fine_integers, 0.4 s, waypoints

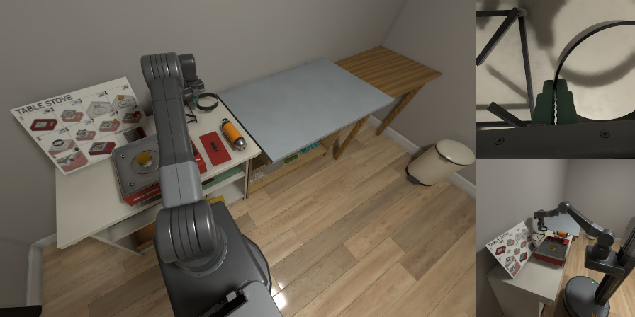R 754 -270 62, 1 0 -100, 0 -100 0, 3. Base. Camera -103 -39 732, 51 -29 -81, -50 -86 0
75396,-26965,6243,-31408,-40,-134,257,0,0,0

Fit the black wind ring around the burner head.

66867,-14225,12161,-31416,-53,-86,3,1,22,1
